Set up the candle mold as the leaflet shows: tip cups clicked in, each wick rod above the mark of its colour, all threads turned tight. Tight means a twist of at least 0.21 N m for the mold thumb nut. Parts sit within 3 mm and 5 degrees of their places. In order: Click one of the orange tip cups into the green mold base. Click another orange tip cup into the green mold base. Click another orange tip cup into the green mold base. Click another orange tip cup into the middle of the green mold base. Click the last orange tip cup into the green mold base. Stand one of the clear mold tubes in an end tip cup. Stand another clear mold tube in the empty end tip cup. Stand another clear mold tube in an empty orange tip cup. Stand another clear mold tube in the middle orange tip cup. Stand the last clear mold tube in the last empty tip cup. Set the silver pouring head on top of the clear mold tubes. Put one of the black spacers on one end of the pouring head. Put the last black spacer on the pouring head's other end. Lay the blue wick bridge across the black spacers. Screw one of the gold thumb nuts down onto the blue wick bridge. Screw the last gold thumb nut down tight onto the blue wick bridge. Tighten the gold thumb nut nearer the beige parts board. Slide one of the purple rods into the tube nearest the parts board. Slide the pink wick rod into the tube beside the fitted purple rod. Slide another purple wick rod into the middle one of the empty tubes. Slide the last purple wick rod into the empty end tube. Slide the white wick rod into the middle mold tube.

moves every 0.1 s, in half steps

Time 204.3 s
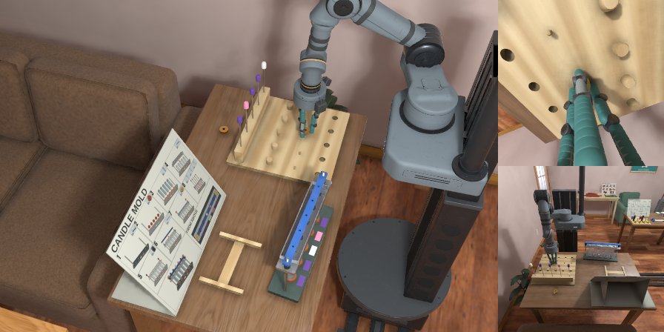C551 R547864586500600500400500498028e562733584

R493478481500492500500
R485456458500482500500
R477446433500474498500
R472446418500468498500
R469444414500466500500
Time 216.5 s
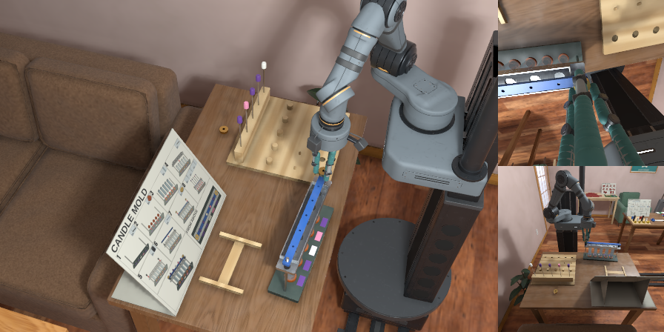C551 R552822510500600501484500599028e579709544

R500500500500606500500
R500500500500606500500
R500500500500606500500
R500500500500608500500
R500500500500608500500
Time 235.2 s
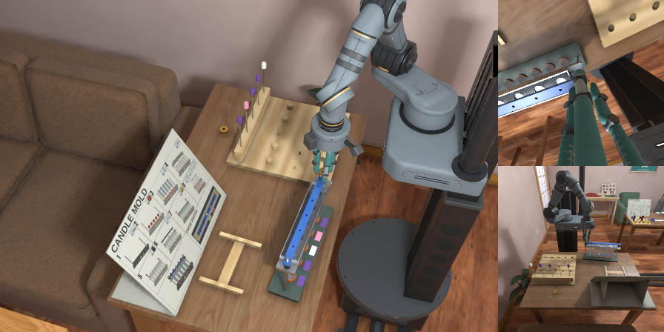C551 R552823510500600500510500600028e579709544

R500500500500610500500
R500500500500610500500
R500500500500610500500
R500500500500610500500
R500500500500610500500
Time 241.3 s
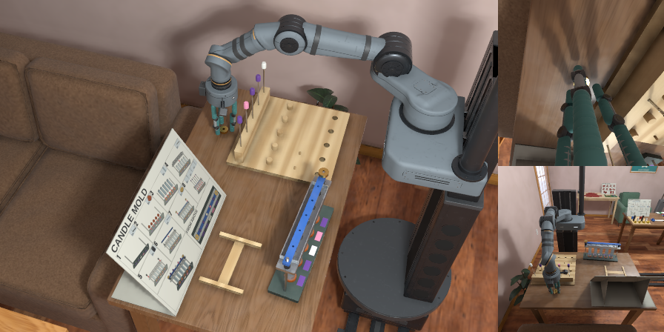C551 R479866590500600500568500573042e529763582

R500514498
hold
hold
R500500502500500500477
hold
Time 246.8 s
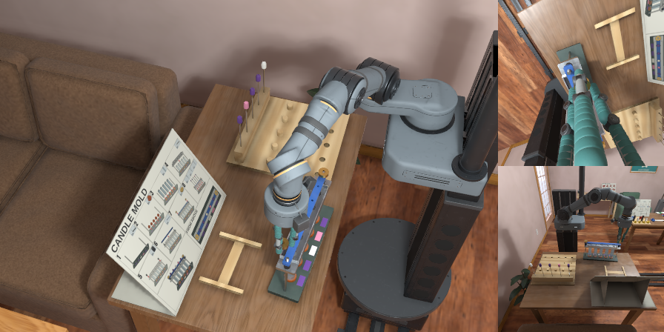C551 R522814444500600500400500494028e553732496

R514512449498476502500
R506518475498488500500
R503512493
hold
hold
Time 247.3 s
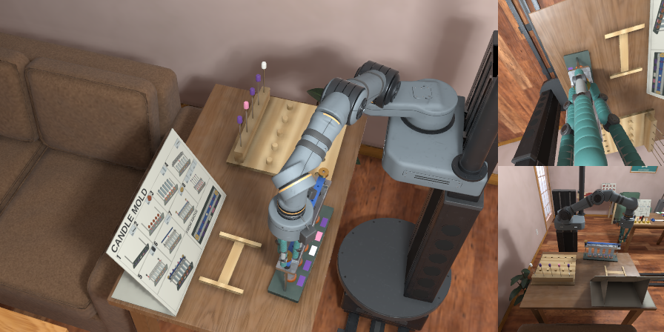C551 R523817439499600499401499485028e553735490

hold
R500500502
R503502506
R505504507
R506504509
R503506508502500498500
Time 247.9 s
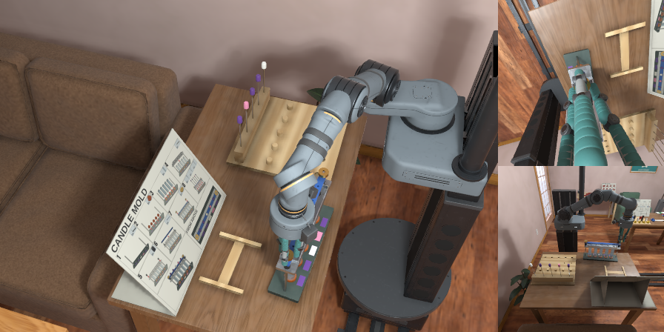C551 R524817441499600499401499485028e554734491

R500510502
R500512498
R500512500
R500510502
R500510500
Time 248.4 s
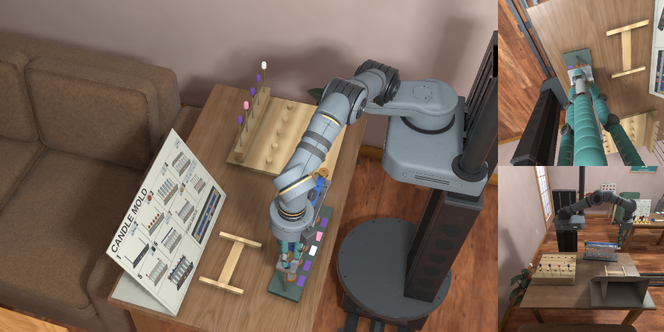C551 R524820441500600500401500485028e553735491

R500510500
R500508500
hold
R500500500
hold
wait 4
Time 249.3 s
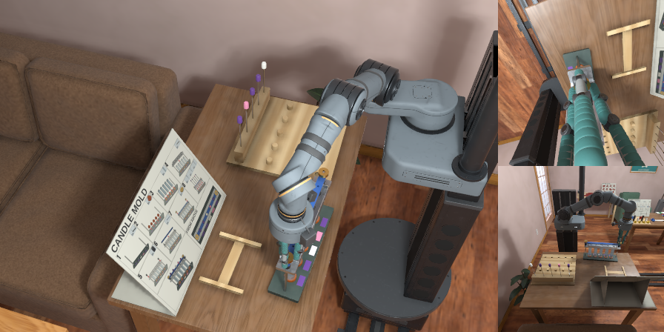C551 R524822441500600500401500485028e553736491

R500500500500546500500
R500500500500590500500
R500500500498604500500
R500500500498606500500
R500500500500604500500
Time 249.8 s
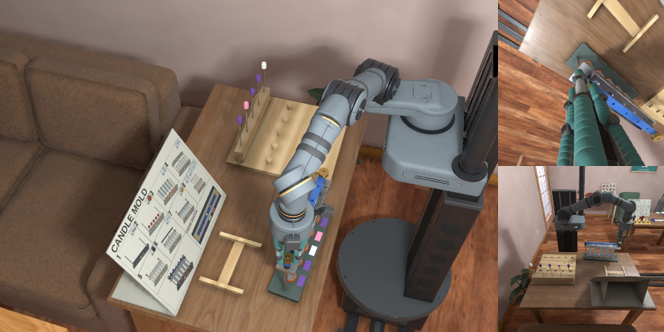C551 R524822441500600500418500557028e553737491

R500500500500604498500e499512504
R500500500498606498500
R500500500498606500500
R500500500500606498500
R500500500500606498500e499516504
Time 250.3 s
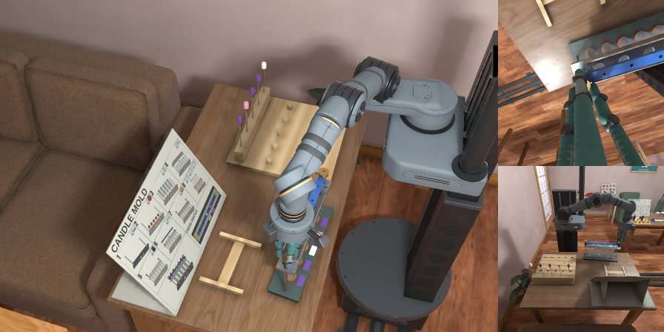C551 R524822441500600500504500600028e553739492

R500500500500606500500
R500500500498606500500
R500500500498604498500
R500500500500606498500
R500500500500606498500
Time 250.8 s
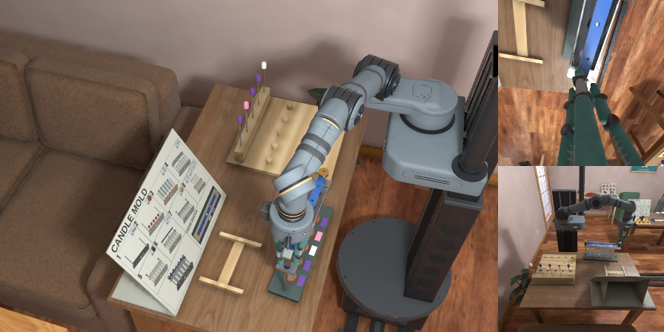C551 R524822441500600500587500549028e553742492

R500500500500606500500
R500500500500604500500e500516498
R500500500500606498500
R500500500500606498500
R500500500500598498500
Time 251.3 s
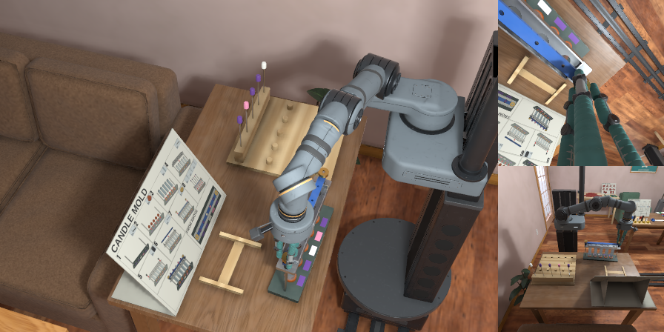C551 R524822441500600500587500451028e553746492

R500500500500560498500
hold
hold
hold
R500500500500502500510
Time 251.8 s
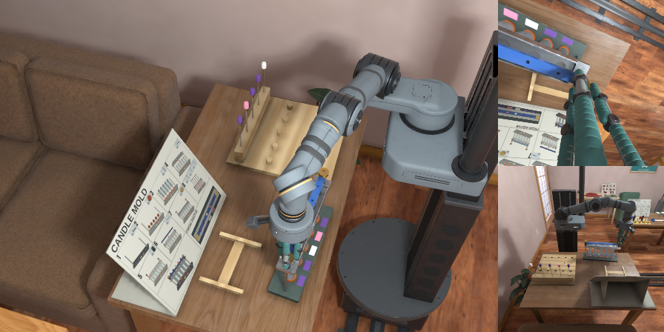C551 R524822441500600500571500430028e553747492

R500500500500502500509
hold
hold
R500500500500474500500
R500500500500428500500e500496502
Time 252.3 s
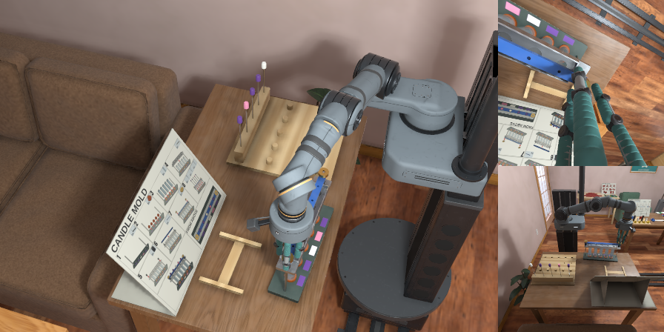C551 R524822441500600500581500441037e553747492

R500500500500398500500
R500500500500390502500
R502500500500388502500
R500500498500390500500
R498500500500390500500
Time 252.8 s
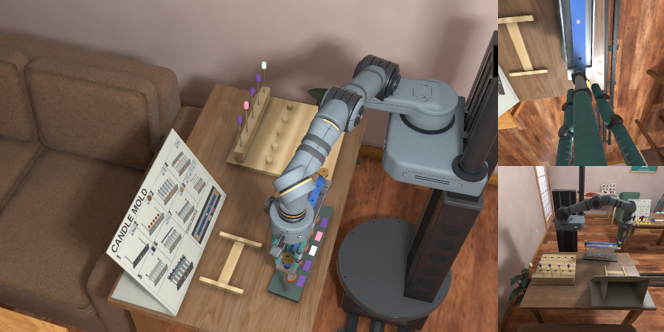C551 R524822441500600500591500542037e553743492

R500500500500388500500
R500500500500388502500e502494500
R500500500500390502500
R500500500500388500500
R500500500500390500500
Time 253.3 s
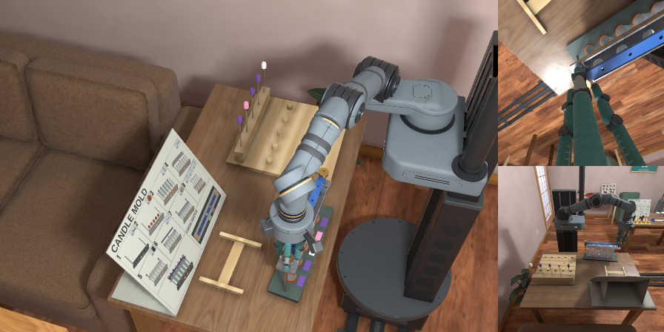C551 R524822441500600500507500600037e553740492

R500500500500390500500
R500498500500388502500
R500498500500388502500
R500500500500390500500e498500498
R500500500500390500500
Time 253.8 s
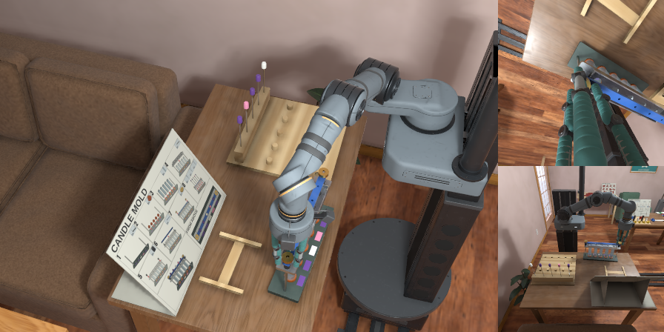C551 R524822441500600500416500554037e553737491

R500500500500388502500
R500500500502388502500
R500500500502390502500
R500502500500390500500
R500500500500388500500
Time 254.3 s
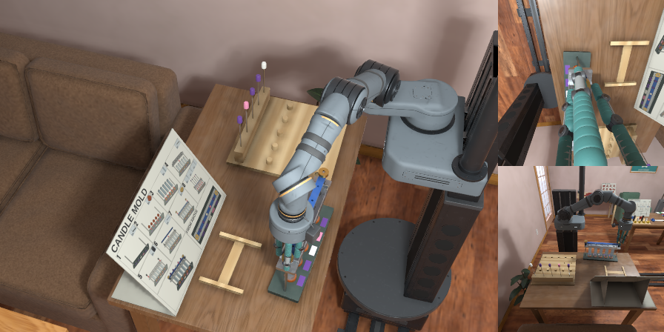C551 R524822441500600500408500461037e553735491

R500498500500416502483
R500500500500462500500
R500500500502490500500
R500500500
hold
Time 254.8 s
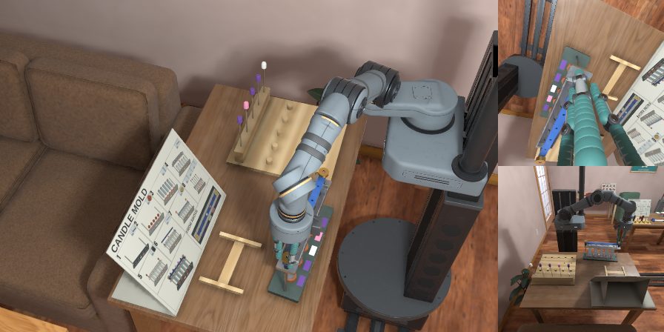C551 R524822441500600500430500429028e553734490

hold
R500500500498526500500
R500500500498572500500e499512504
R500500500500604498500
R500500500500612498490
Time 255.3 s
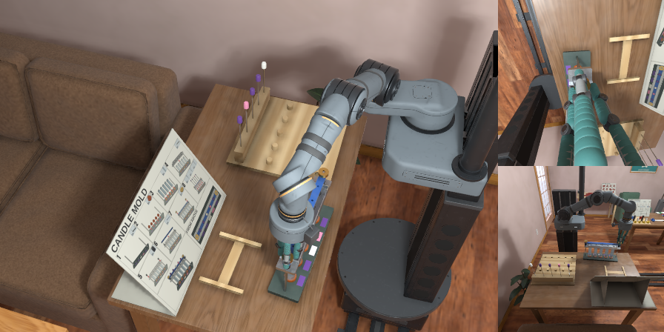C551 R524822441500600500402500479028e553736491

R500500498500612500500
R500500500498614500500
R500500500498614498500
R500500500498614498500
R500500500498614500500e501514506
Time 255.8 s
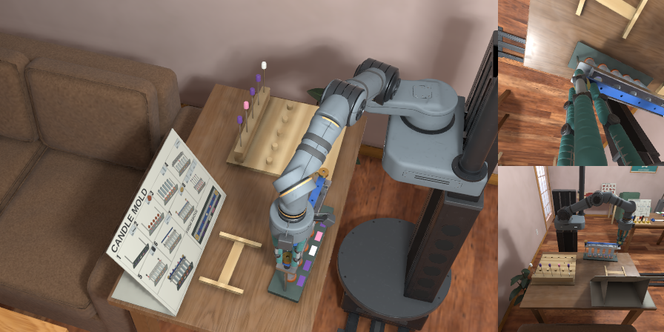C551 R524822441500600500436500577028e553737491

R500500500500612498500
R500500500498612498500
R500500500498612500500
R500500500500614500500
R500500500500614498500
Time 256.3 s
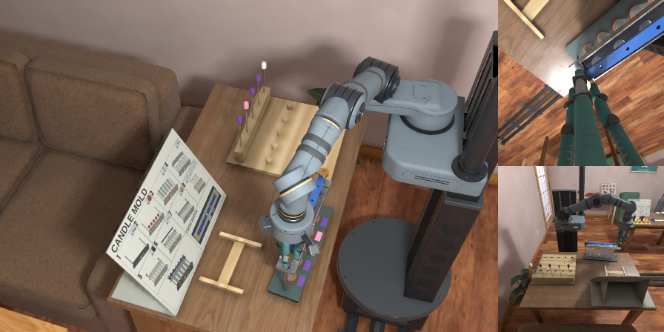C551 R524822441500600500528500596028e553740492

R500500500498614498500e496516503
R500500500500614500500
R500500500500612500500
R500500500498614498500
R500500500498614498500
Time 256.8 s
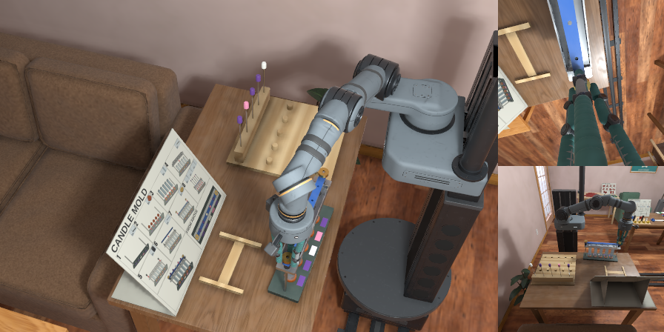C551 R524822441500600500600500508028e553743492

R500500500500612500500e500522500
R500500500500614500500
R500500500500614498500
R500500500500586498500
R500500500500540500500
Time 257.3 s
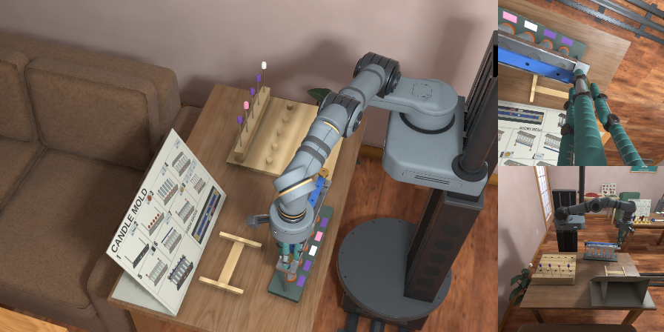C551 R524822441500600500566500425028e553748492

R500500500500510500500
hold
hold
R500500500500500500510
R500500500500500500509
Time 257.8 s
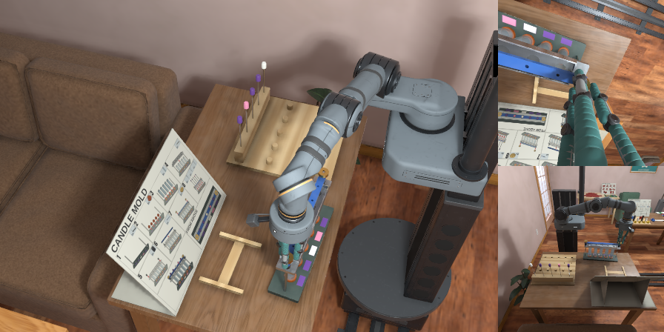C551 R524822441500600500565500424028e553748492

hold
hold
hold
hold
R500500500500474500500
R500500500500426500500
